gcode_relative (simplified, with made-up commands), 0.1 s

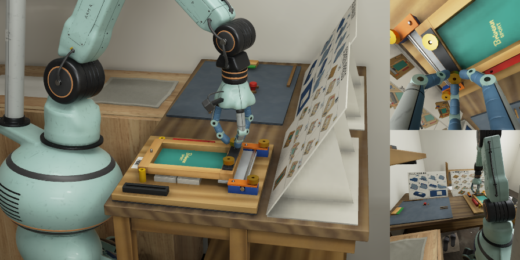R 122 -413 86, 0 0 -100, 49 87 0, 21, tips 0 -19 146, 16 9 146, -15 8 146. Base. Camera -911 -1355 766, 63 65 -42, 71 -70 -3

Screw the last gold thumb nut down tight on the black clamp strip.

G91 G1 X0.0 Y0.0 Z-0.9 A0.0 B0.0 C5.5 S5.5
M100 (thumb) 0.0 2.7 -1.8
M100 (index) -2.5 -1.2 -1.9
M100 (middle) 2.0 -1.0 -2.0
